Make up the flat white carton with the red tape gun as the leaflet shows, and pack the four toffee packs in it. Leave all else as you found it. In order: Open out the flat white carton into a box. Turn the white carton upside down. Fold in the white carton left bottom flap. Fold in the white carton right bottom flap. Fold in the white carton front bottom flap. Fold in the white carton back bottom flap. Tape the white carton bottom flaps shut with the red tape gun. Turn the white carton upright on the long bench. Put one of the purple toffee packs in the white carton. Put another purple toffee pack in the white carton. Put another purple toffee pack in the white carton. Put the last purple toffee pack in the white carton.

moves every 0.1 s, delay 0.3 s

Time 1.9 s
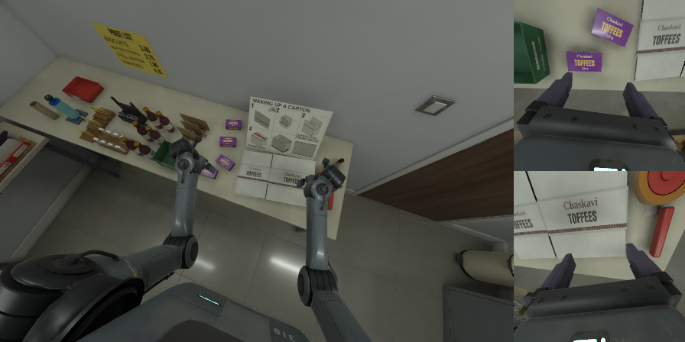C569 R560698306490599512599511491094e543644216 L433697329513599507590492458094e438649237

hold
B505501500
B517504500
B533507500
B544509499
B548510499
B543509499
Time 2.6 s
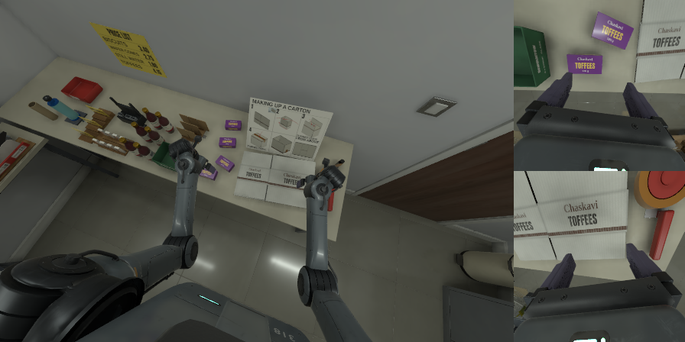C569 R560698305490599512599511491094e543644214 L433697329513599507590491458094e438649235

B532507500
B516504500
hold
hold
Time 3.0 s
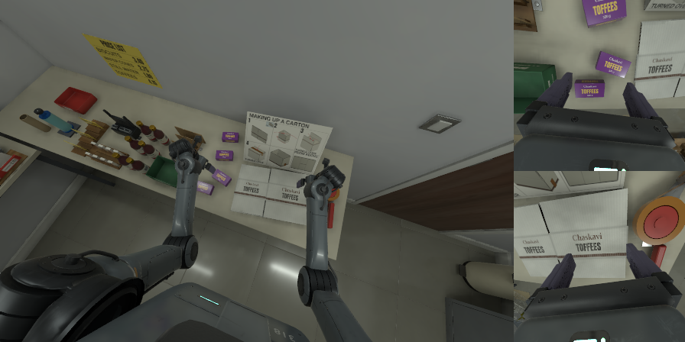C569 R560697306490599512599511491094e543644214 L433697330513599508590492458094e438649235

hold
hold
hold
hold
